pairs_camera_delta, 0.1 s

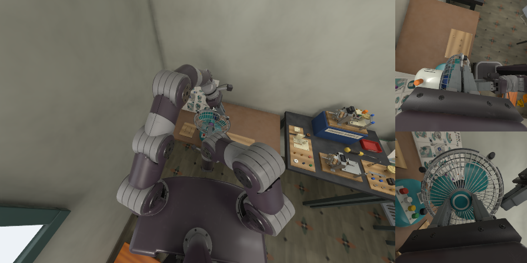R 76 -5 822, 11 -84 53, 0 -54 -84, 48. L 137 -110 740, 48 58 66, -27 81 -52, 8. Base. Camera 897, 0 -55 -84

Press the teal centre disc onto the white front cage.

R: position x=+1 y=-6 z=+3 rotation rx=-0.1 ry=+0.0 rz=+0.0 grip=-10 | L: position x=+0 y=+4 z=+5 rotation rx=-0.2 ry=-0.2 rz=+0.2 grip=-8 | base forward=+0 left=+0 turn_left=+0.0
